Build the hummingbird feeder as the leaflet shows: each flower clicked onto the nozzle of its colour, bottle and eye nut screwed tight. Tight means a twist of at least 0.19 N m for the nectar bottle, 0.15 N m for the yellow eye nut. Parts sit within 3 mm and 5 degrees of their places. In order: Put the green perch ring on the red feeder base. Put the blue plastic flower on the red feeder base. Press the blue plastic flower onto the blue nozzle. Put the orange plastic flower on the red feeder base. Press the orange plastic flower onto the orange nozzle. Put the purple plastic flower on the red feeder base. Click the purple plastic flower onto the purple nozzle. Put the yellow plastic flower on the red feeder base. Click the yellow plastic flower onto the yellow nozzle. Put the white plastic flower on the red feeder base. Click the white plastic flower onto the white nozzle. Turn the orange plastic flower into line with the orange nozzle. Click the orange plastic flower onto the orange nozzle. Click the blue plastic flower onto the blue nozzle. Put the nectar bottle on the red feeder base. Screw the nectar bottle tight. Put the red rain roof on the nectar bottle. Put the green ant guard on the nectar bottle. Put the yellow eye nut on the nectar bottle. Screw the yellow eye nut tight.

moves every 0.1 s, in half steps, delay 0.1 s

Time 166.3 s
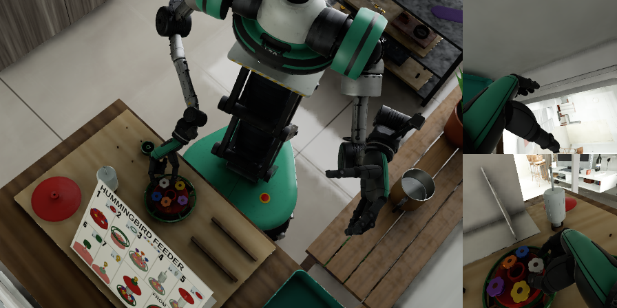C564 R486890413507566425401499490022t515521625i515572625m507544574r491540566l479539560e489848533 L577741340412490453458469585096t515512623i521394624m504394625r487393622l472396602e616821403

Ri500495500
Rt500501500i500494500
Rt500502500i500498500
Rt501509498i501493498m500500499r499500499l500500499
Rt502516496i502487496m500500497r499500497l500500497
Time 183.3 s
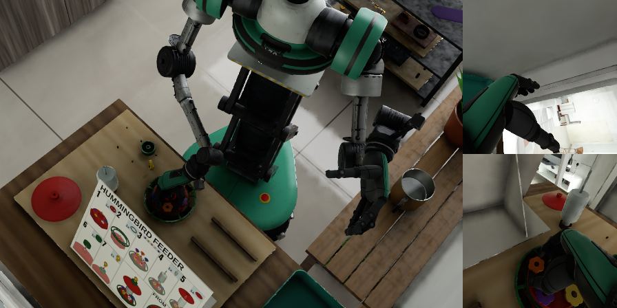C564 R490889392495589454401500512021t515522624i515572625m506543571r490541560l479539555e492846493 L577741340412490453458469585096t515512623i521394624m504394625r487393622l472396602e616821403

R502486500498496496500r500499505l500500503
R506480501499496492500m500501501r500500502
R520482500497494488500r500500501l500500501
R532488499497492488500
R524500500497496492500m500500501e498502504
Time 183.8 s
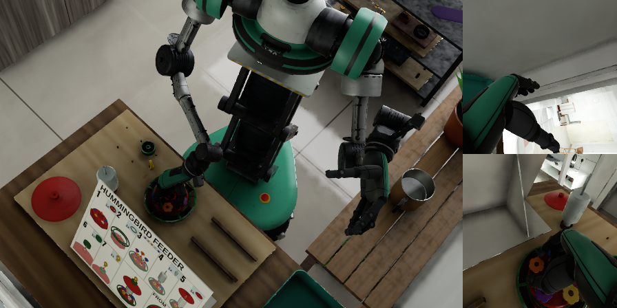C564 R493886392503588452401507507021t515522624i515573625m506544573r490540566l478539559e491846495 L577741340412490453458469585096t515512623i521394624m504394625r487393622l472396602e616821403

R510514499498498496500
R500524496
R503530494
R505530494i500501501
hold
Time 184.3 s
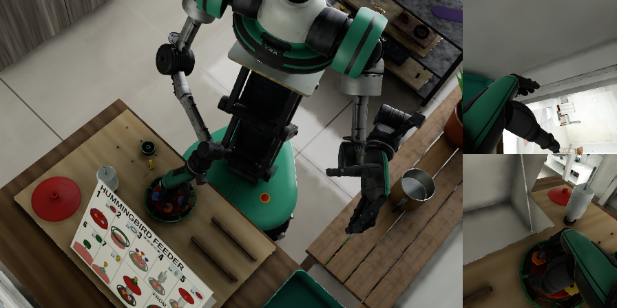C564 R495887392504587451401508506020t515522624i515571624m506543574r490540566l478539559e491846494 L577740341412490453458470586096t515512623i521394624m504394625r487393622l472396602e616821403

Ri499502502
Ri499503502
R505524494
R504508498i499504502
R500492500502500496500i499504502
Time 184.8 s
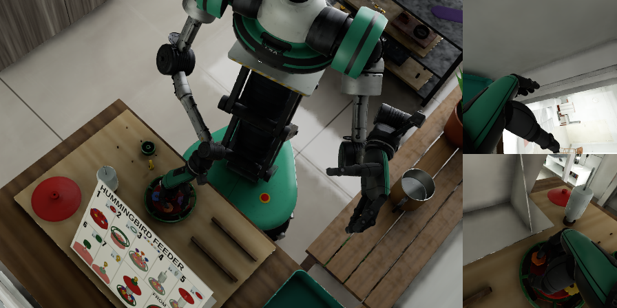C564 R495887392503587451400507506020t515522624i515570625m506543574r490540566l478539559e491846494 L578741341412490453458469586096t515512623i521394624m504394625r487393622l472396602e616821403

R482494500502504502500i499503501
R468500501501506510500
R474514503501506514500i500499499
R487522505501506512500i500498499
R498518502i500498499
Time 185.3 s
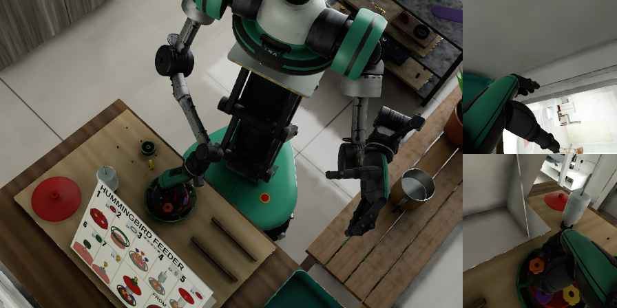C564 R490888392496588452401501510022t515522624i515574626m506543574r490540566l478539559e492846494 L577741340412490453458469585096t515512623i521394624m504394625r487393622l472396602e616821403

hold
hold
hold
Rt500503500i500497500
Rt500505500i500495500
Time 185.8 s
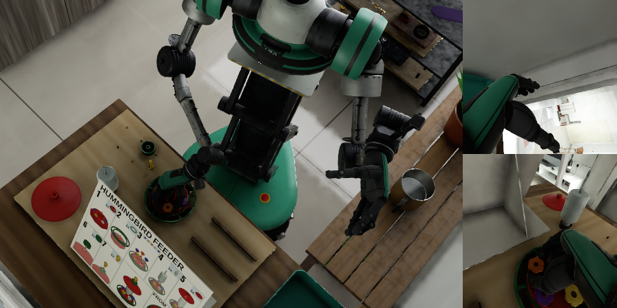C564 R490889392494588453401499511021t515522624i515572625m506543574r490540566l478539559e492846494 L577741340412490453458469585096t515512623i521394624m504394625r487393622l472396602e616821403

Ri500495500
Rt500501500i500495500
R498500500i500499500
Rt500507498i501493498m500500499r500500499
Rt501514496i502487496m500500497r500500497l500500497
Rt501519495i502484495l501500497
Rm500500497r500500497
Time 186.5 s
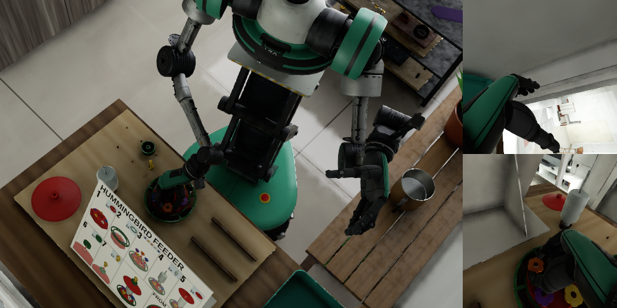C564 R490890392494588453401500511014t515525624i516566625m506544572r490540564l478539558e492846494 L577741340412490453458469585096t515512623i521394624m504394625r487393622l472396602e616821403

R500494500500502502500m500500497r500500497l501501498
R498490500m500500497l501501498
Rt502517496m500500497r500500497l500500498
Rm500500497r500500497l500500498
R500498500
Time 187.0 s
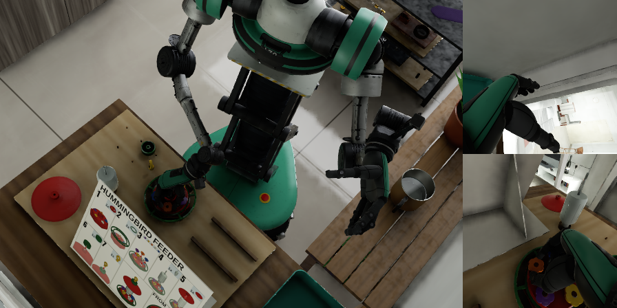C564 R490888392493588453401499512014t514526624i515566625m506544568r491540560l479540554e492846493 L577741340412490453458469585096t515512623i521394624m504394625r487393622l472396602e616821403

Rt503517495m500500497r499501498l500501498
hold
Rm500500498
Rt501508498i501493498m500501500
R500502500t499500500i500501500m500500501r501499501l500499501
R500504500t500499500
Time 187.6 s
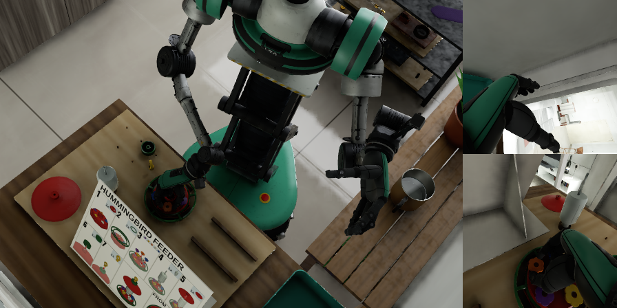C564 R490888392493588453401499512015t515526624i515567625m506544564r490541557l479541552e492846493 L577741340412490453458469585096t515512623i521394624m504394625r487393622l472396602e616821403

R500504500t500498500i500501500
R500496500t500498500i500502500m500500501
R500482502t500497500i500503500e490494497
R498456502500490500500t501495500i500505500m500500504r499500503l500500502
R494430503502474500500t501496500i500505500m500500506l500500503
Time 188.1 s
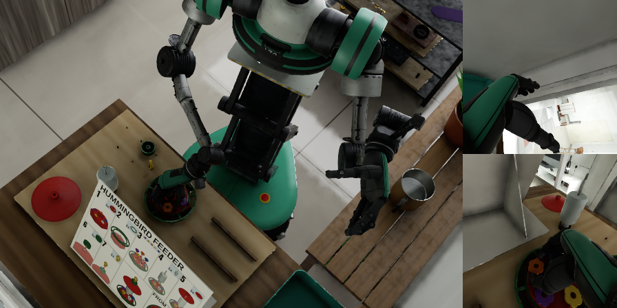C564 R490887392493588453401499512019t514522624i515570625m506544566r491540558l478540553e491846493 L577741340412490453458469585096t515512623i521394624m504394625r487393622l472396602e616821403

R487418507504458500500m500500506
R483416508504444500500m500500504r500500502
R483430508504436500500m500500503r500500502l500500502e419460548
R483448508504432500500r500500502
R483470508504432500500r500500502
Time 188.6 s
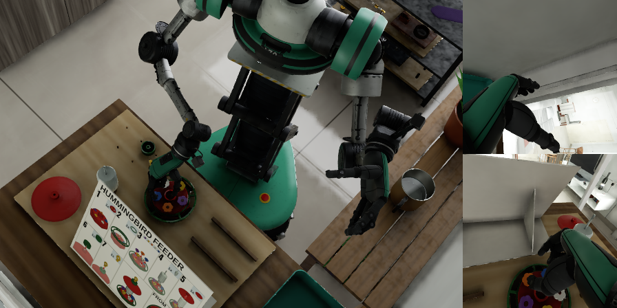C564 R487867394513589457406498467025t515519624i515575625m506543574r490540563l478540557e472837504 L577741340412490453458469586096t515512623i521394624m504394625r487393622l472396602e616821403

R483488506504432500500r500500502l501500502
R485498507504432500500r500500502
R483500506502432502500
R483508506502434502500l500499501
R483520506502434502500e467454507
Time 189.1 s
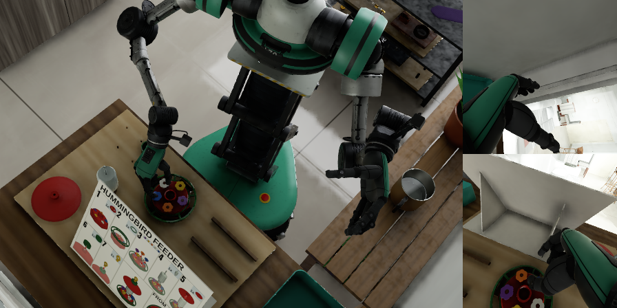C564 R485865397531591473438498422026t515518624i515575625m506543574r490540565l479540559e462828512 L577741340412490453458469585096t515512623i521394624m504394625r487393622l472396602e616821403

R485542507502434502500
R483566504500434502500
R485578505500440502500
R488574503500448502500
R494552503500466500500
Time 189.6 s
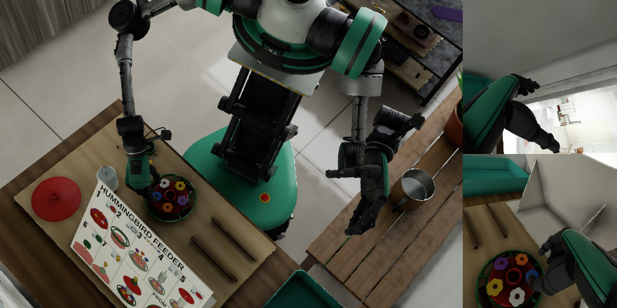C564 R481877399537593494491497400026t515518624i515575625m506543574r490540566l478539560e458822509 L577741340412490453458469585096t515512623i521394624m504394625r487393622l472396602e616821403

R498524502500484500500
hold
hold
R500502500
R500512500
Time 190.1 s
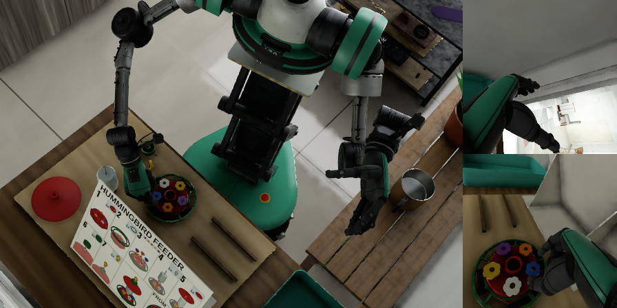C564 R480884400538593500507497400026t515518624i515575625m506543574r490540566l478539560e460824506 L577741340412490453458469585096t515512623i521394624m504394625r487393622l472396602e616820403

R502522500
R502526500
R502524500
R500514502
hold
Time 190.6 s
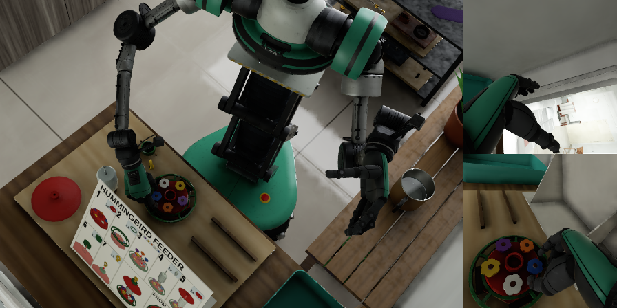C564 R480889400538593501507498400026t515518624i515575625m506543574r490540566l478539560e461826505 L577741340412490453458469585096t515512623i521394624m504394625r487393622l472396602e616821403

hold
hold
Rt500505500i500496500
hold
Ri500496500
Rt500504500i500496500
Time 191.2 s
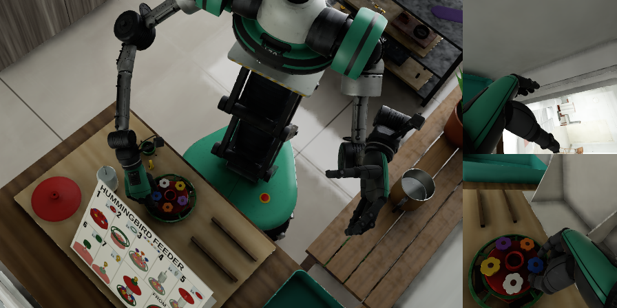C564 R480889400537593500507498400019t515523624i515571625m506543574r490540566l478539560e461826505 L577741340412490453458469585096t515512623i521394624m504394625r487393622l472396602e616821403

Ri500496500
Rt500504500i500496500
Rt500499500i500496500
Rt500502500i500498500
Rt501509498i501492498m500500498r500501499l501500499
Rt501517496i502487496m500500497r500500497l501500497
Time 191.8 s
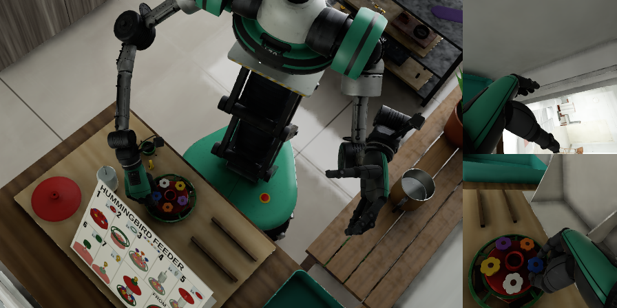C564 R480889400537593500507498400016t515524625i515567626m506543574r490540566l478539560e461826505 L577741340412490453458469585096t515512623i521394624m504394625r487393622l472396602e616821403

R500498500t501518495i502484495m500500497
R500494500t501518495i502484495m500500497r500500497l501500497
R500492500498500500500t502515496i502487496m500500497r500500497l501500497
R500494500t501509498i501492498m500500497
Rt501508499i501494499m500500497r500500497l500500498
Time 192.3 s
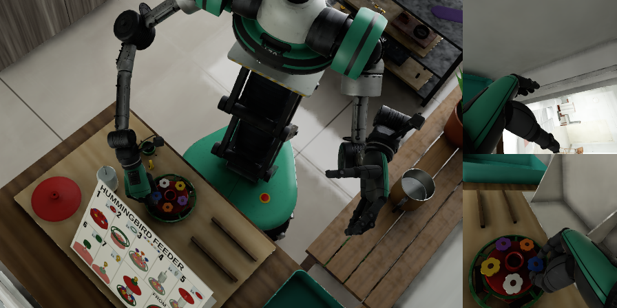C564 R480888400537593500507497400014t515526624i515566625m507544569r490540561l479539555e461826505 L577741340412490453458469585096t515512623i521394624m504394625r487393622l472396602e616821403

Rm500500497l500501498
Rm500500497r500501498
R500492500t501508498i501492498
R500482500m500501498l500501499
R500480500r499501499
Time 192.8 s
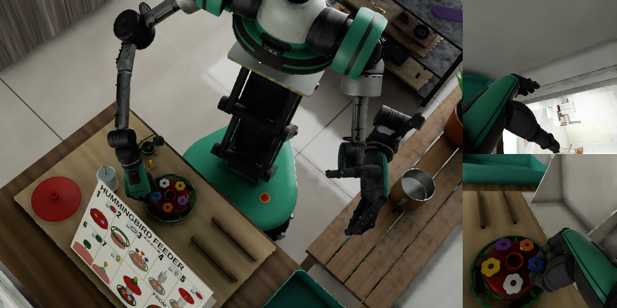C564 R480887400538593500507497400014t515526624i515567625m507544565r491540558l479540553e461825506 L577741340412490453458469585096t515512623i521394624m504394625r487393622l472396602e616821403

hold
hold
Rr500502499l500501499
hold
R500504500
R500512500498500500500
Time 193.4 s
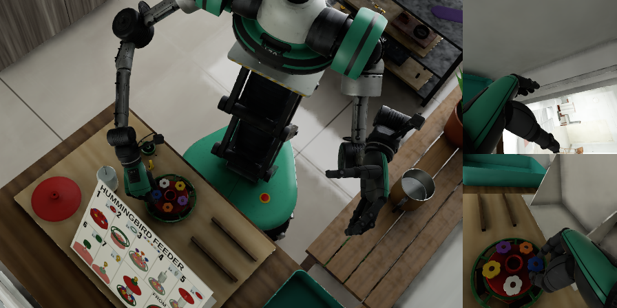C564 R480886400537593500507497400015t515526624i515567625m507545564r490543557l478542551e460825506 L577741340412490453458469585096t515512623i521394624m504394625r487393622l472396602e616821403

R500518502496500498500
R500518502
R500512500
R500506500
hold
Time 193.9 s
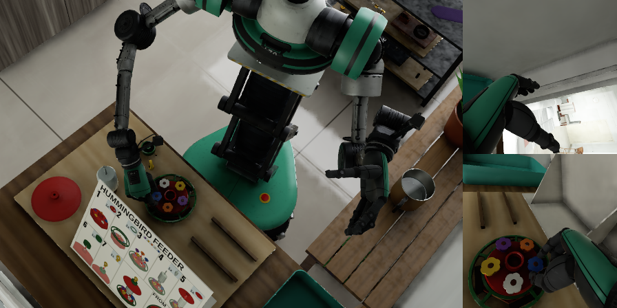C564 R480889400538592498507495400015t515526624i515567625m507545564r490543557l478542551e462827506 L577741340412490453458469585096t515512623i521394624m504394625r487393622l472396602e616821403

hold
Rt501506499i501495499
Rt500502500i500498500
Rt500499500i500501500
Rt500499500i500501500
Rt500498500i500502500
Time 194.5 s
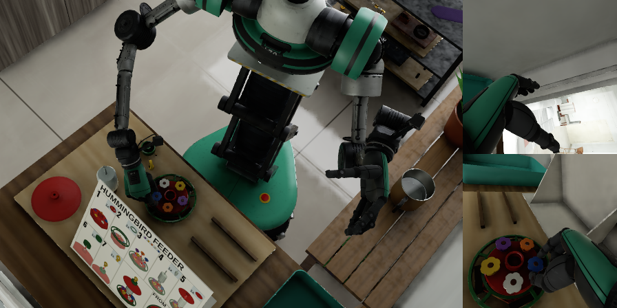C564 R480889400538592498507495400016t515525624i515568626m507545564r490543557l478542551e462827506 L577741340412490453458469585096t515512623i521394624m504394625r487393622l472396602e616821403

Rt500498500i500502500
Rt500497500i500502500
Ri500502500m500499504r500499502l500498502
R500498500m500499507r500497504l501498503
Ri500501500m500499507r500498506l501498506
Rm500500506r500500504
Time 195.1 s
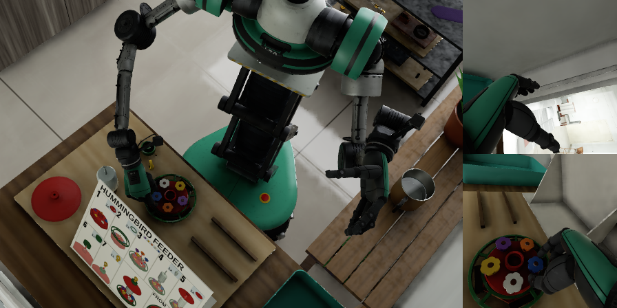C564 R480889400538592498507495400021t515521624i515572626m507543569r490540560l479540554e462827506 L577741340412490453458469585096t515512623i521394624m504394625r487393622l472396602e616821403

R500496500m500500502r500500502
R500494500m499500502r500500502l500500502
R500486502506498501500r500500502l500500502
R499480506512496503500r500500502
R498480518518494504500r500500502
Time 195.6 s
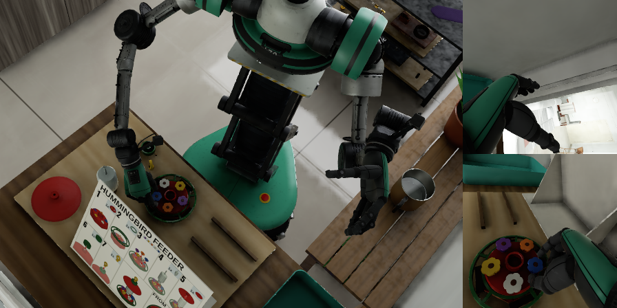C564 R480887400538592501508498400021t515521624i515572626m506543573r490540564l479539559e461825505 L577741340412490453458469585096t515512623i521394624m504394625r487393622l472396602e616821403

R497488530520492502500
R498500524514494501500m500500501
R503514510
R504524502
R506532505i500501500
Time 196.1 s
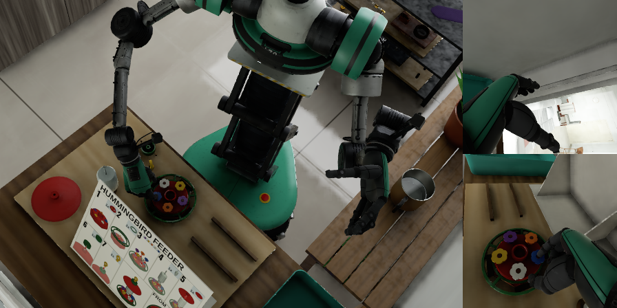C564 R480886405536592512512508401021t515521624i515571625m506543574r490540566l479539559e460823505 L577741340412490453458469585096t515512623i521394624m504394625r487393622l472396602e616820403

R505532507
Ri499504501
Ri499506502
Ri498507502
R505524511i498508502
R503506510i498509502
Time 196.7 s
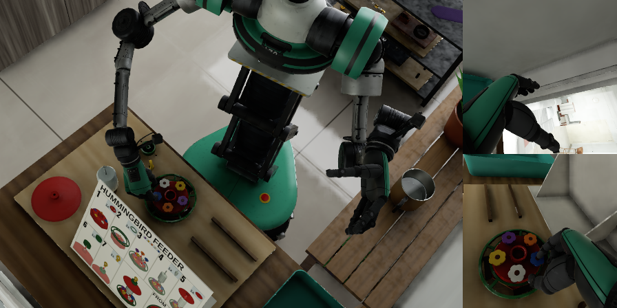C564 R480887404536593510511506401019t515521624i516568624m506543574r490540566l479539559e460824505 L577741341412490453458469585096t515512623i521394624m504394625r487393622l472396602e616821403

R500490504i498510502
R501492486496502500500i499508502
R505500468486506499500i499503501
R505516474486506499500i500496499
R503524486488504499500i501494499
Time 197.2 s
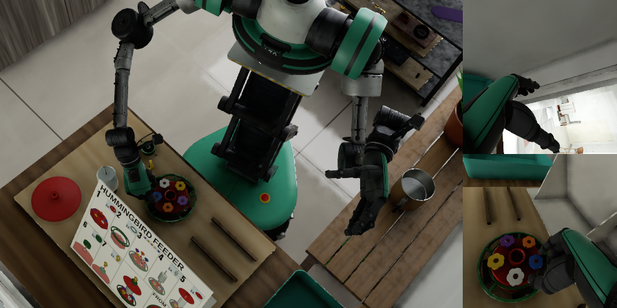C564 R480886401537593505509502400024t515521624i514578627m506543574r490540566l479539559e461825504 L577741340412490453458469585096t515512623i521394624m504394625r487393622l472396602e616820403

R500518496492504499500
hold
R498500500
hold
Rt500502500i500496500
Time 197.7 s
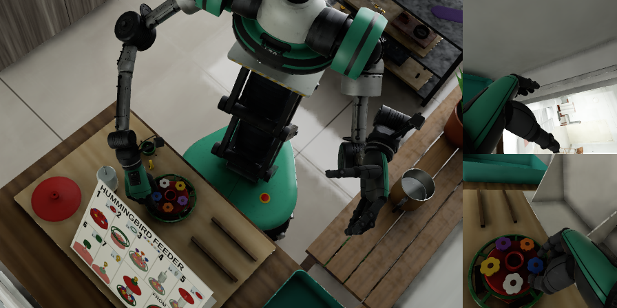C564 R480889399537593500507497400022t515521624i515573626m506543574r490540566l479539559e462827505 L577741340412490453458469585096t515512623i521394624m504394625r487393622l472396602e616820403

Rt500505500i500494500
Ri500494500
Rt500505500i500493500
Rt500499500i500493500
Rt500504499i500495499
Rt501511497i501489496m500501498r500500498l500500498
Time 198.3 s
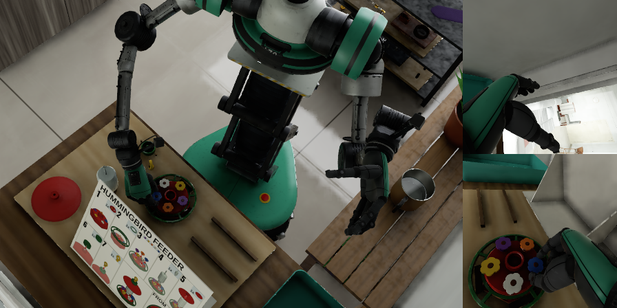C564 R480889399537593500507497400016t515524625i515566626m506543574r490540566l479539559e462827505 L577741340412490453458469585096t515512623i521394624m504394625r487393622l472396602e616820403

Rt502519495i502485494m500500497r500500497
Rt502519495i503484494m500500497r500500497l501500497
R500494500t502519495i503483495m500500497r500500497
R500490500m500500497r500500497l501501498e492492499
R500492500498498500500m500500497r500500497l500500498
R500496500m500500497r500500497l500500498
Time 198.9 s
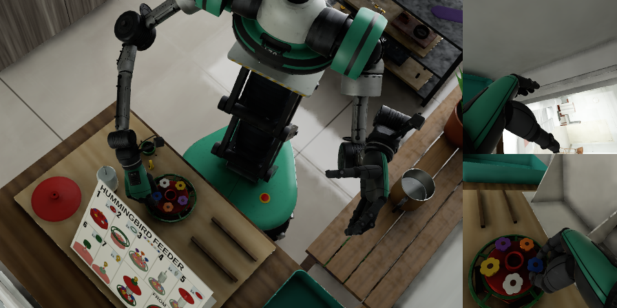C564 R480888399537593500507497400014t515525624i516565625m506544569r490540561l479540555e461826505 L577741340412490453458469585096t515512623i521394624m504394625r487393622l472396602e616821403

Rt501515496i502486495m500500497l500500498
Rt500510498i501491498m500500497r500501497l500501498
Rt500506499i501494499r500501498
R500500500t500502500i500498500m500500501r500500501l500500501
R500502500t500499500i500500499
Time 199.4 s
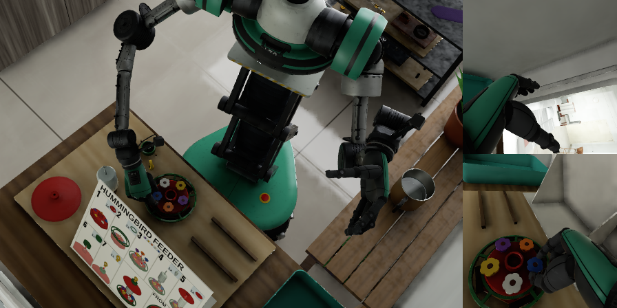C564 R481888399537593500508497400015t515525624i515566626m506544565r490541558l479540553e461826505 L577741340412490453458469585096t515512623i521394624m504394625r487393622l472396602e616821403

R500504500i500501500m500500502
Rt500499500i500501500
R500496500t500498500i500502500
R502484502500502500500t500497500i500503500
R503460506502510500500i500503500
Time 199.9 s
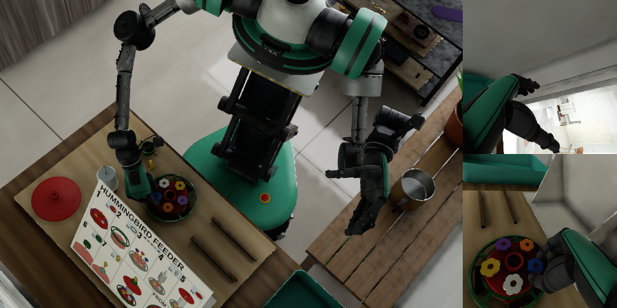C564 R480888399538593500508497400019t515522625i515568626m506544567r490540559l478540554e461825505 L577741340412490453458469585096t515512623i521394624m504394625r487393622l472396602e616821403

R507442511502522498500t500500499i500503500m500500502r500500502l500500502
R512442519504540498500t500501500m500500505r500500504
R517454528506554497500m500500505
R521470530506560497500m500500504r500500504l500500502
R523484530505562494500
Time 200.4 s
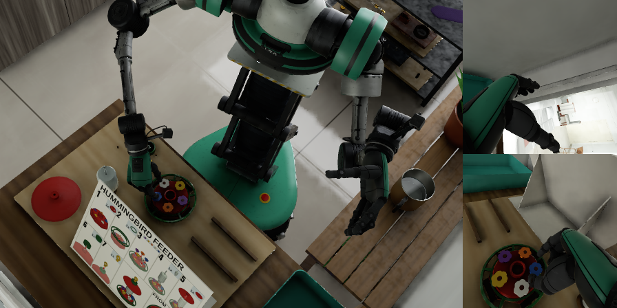C564 R483876404538592491476500403021t515521624i516572626m506543572r490540563l478540556e456821516 L577741340412490453458469585096t515512623i521394624m504394625r487393622l472396602e616821403

R523496530505562494500m500500502l500500502
R521504528505564494500l501499502
R519514528505564494500r500500501l501499502
R521526528503562494500
R520534526503554494500
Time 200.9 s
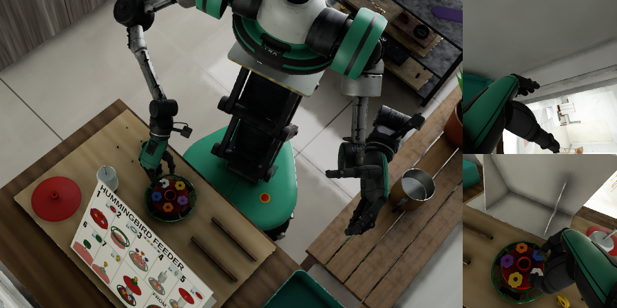C564 R489876411533591474428506431021t515521624i516572626m506543574r491540566l479539559e462830522 L577741340412490453458469585096t515512623i521394624m504394625r487393622l472396602e616821403

R516534520502542496500
R507524511502524498500
hold
R500502502
hold
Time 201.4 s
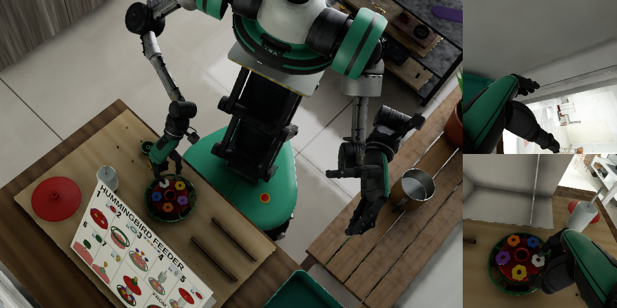C564 R491881414528590467413509451021t515521624i516572626m506543574r491540566l479539559e467835522 L577741340412490453458469585096t515512623i521394624m504394625r487393622l472396602e616821403

R500502500
R500512502502500500500
R500524502
R502528502
R502524500
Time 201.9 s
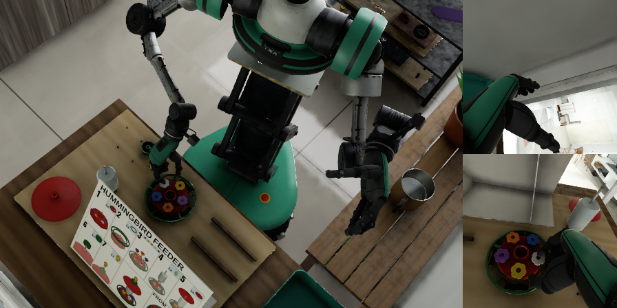C564 R491885414528591468413509451021t515521624i516572626m506543574r491540566l479539559e468835522 L577741340412490453458469585096t515512623i521394624m504394625r487393622l472396602e616821403

R502524498
R506530497500500498500i499501500
R508530499
Ri499505501
Ri499505502
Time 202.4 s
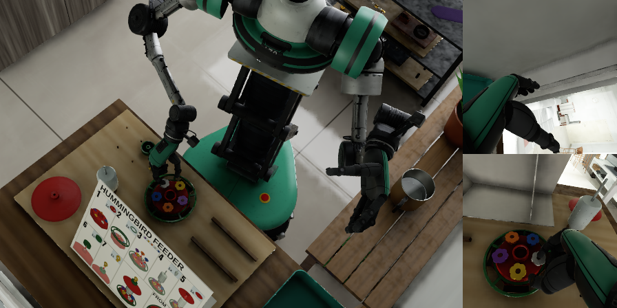C564 R490887414526590465413507451020t515521625i516569624m506543574r491540566l479539559e469837523 L577741341412490453458469586096t515512623i521394624m504394625r487393622l472396602e616821403

Ri499506502
R510524501
R508508503i499508503e494494495
R502490504
R484492494502502502500i499506502
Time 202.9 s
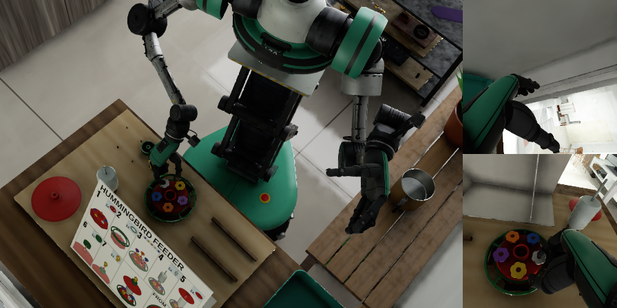C564 R491886415527590467413508451022t515521625i515574626m506543574r491540566l479539559e468836522 L577741341412490453458469585096t515512623i521394624m504394625r487393622l472396602e616821403

R472502483495506510500i499503500
R477516488493508513500i500497499
R488524495495506512500
R498516500i501497499
R500506500
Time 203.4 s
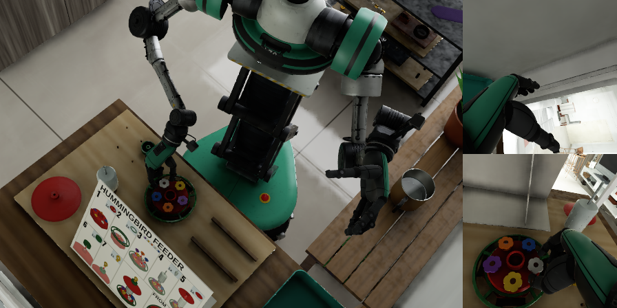C564 R486889412518591463411499455022t515521625i515573626m506543574r491540566l479539559e470838521 L577741340412490453458469585096t515512623i521394624m504394625r487393622l472396602e616820403

hold
hold
Rt500503500i500497500
Rt500505500i500495500
Rt500505500i500495500
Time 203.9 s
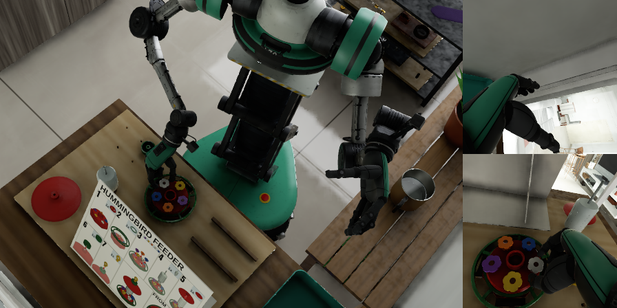C564 R486889412518591463411499455018t515524625i516570626m506543574r491540566l479539559e470838521 L577741340412490453458469585096t515512623i521394624m504394625r487393622l472396602e616820403

Rt500505500i500495500
Rt500501500i500499500
Rt500507498i500493498m500500499r500500499l500500499
Rt501513496i501487496m500500497r500500497l500500498
Rt502518495i502483495l501500497
R500498500498500502500m500500497r500500497
R500494500m500500497r499500497l501500497
R500492500m500500497
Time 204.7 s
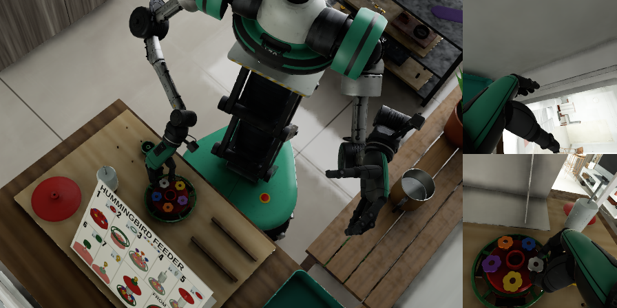C564 R486889412517591462411498455014t515526624i515567625m506543571r491540563l480539556e470838522 L577741340412490453458469585096t515512623i521394624m504394625r487393622l472396602e616821403

R498492498m500500497r500500497l500500498
Rm500500497r500501497l500500498
hold
Rt501517495m500500497r500501497l500501498
Rt501513497i502488497r500500499
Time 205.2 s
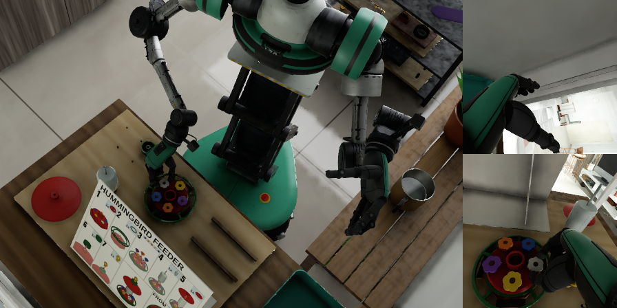C564 R486888412517591462411498455014t515526624i515566625m507544565r490541558l479540552e470837521 L577741340412490453458469585096t515512623i521394624m504394625r487393622l472396602e616821403

R500500502t500504499i500496499m500500501l500500501
R500502502t500499500i500501500r500500501
R500504500t500499500i500501500r500500501
R500504500t500498500i500502500
R500496500t500498500i500502500
R502484500t500498500i500503500
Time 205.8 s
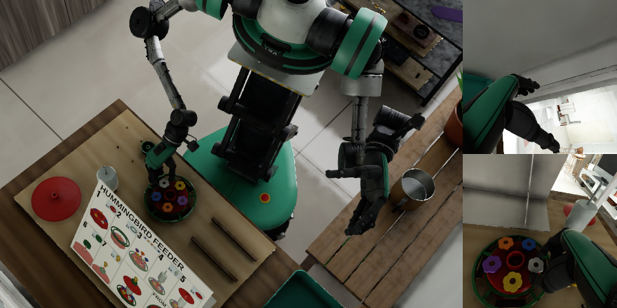C564 R486889412517591462411498455018t515523624i515569625m507544567r490541559l479539554e470838522 L577741340412490453458469585096t515512623i521394624m504394625r487393622l472396602e616821403

R506458497500494500500i500502500
R513436491502482498500m500500503r500500502l500500502e475478491
R528436481504464496500i500501500m500500505r500500504l500500504e468470483
R543452472509448495500m500500505r500500504e471470473
R550478467511440493500m500500502r500500504l501500503e479474466
